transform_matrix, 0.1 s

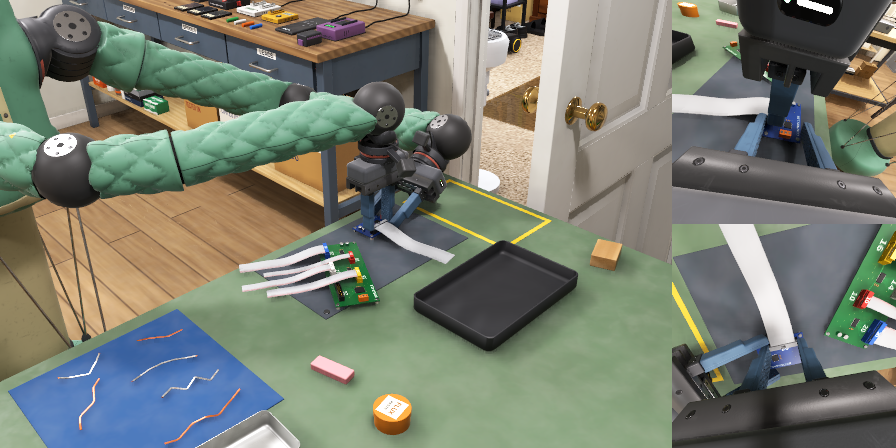R 832 409 30, 0 -3 -100, -3 -100 3, 37. L 820 440 19, -1 -89 -46, -100 1 -1, 49. Camera 1585 -417 670, -62 60 -50, 71 70 -4
right matrix: 1.000 -0.028 0.001 0.832 -0.028 -0.999 -0.026 0.409 0.002 0.026 -1.000 0.030; gripper: 0.037
left matrix: -0.013 -1.000 -0.009 0.820 -0.462 0.014 -0.887 0.440 0.887 -0.007 -0.462 0.019; gripper: 0.049

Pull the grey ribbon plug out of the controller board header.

right matrix: 1.000 -0.028 0.003 0.831 -0.028 -0.998 -0.054 0.412 0.005 0.054 -0.999 0.022; gripper: 0.027
left matrix: -0.014 -1.000 -0.015 0.820 -0.472 0.020 -0.881 0.438 0.881 -0.006 -0.472 0.011; gripper: 0.039
